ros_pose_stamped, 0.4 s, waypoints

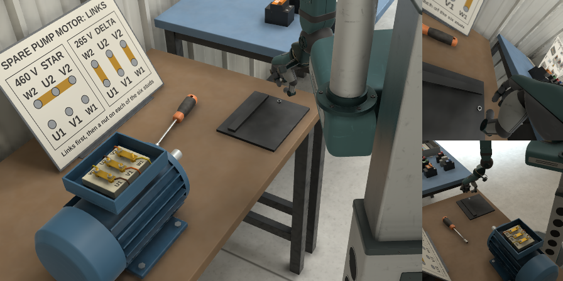R 469 213 45, 0 0 -100, 90 43 0, 11, tips 17 27 105, 18 63 106, 6 44 73. Base. Camera -720 336 868, 77 5 -64, 1 -100 -6
pose: {position: {x: 0.4692, y: 0.2133, z: 0.0450}, orientation: {x: -0.534, y: -0.846, z: -0.001, w: 0.000}}
gripper: {position: 0.0110}
thumb: {thumb_x: 0.0172, thumb_y: 0.0273, thumb_z: 0.1052}
index: {index_x: 0.0182, index_y: 0.0627, index_z: 0.1059}
middle: {middle_x: 0.0061, middle_y: 0.0439, middle_z: 0.0730}
base: {forward: 0.0000, left: 0.0000, turn_left: 0.000}

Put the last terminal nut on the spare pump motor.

pose: {position: {x: 0.4694, y: 0.2129, z: 0.0435}, orientation: {x: -0.534, y: -0.846, z: -0.001, w: 0.000}}
gripper: {position: 0.0096}
thumb: {thumb_x: 0.0174, thumb_y: 0.0295, thumb_z: 0.1067}
index: {index_x: 0.0178, index_y: 0.0646, index_z: 0.1080}
middle: {middle_x: 0.0062, middle_y: 0.0437, middle_z: 0.0741}
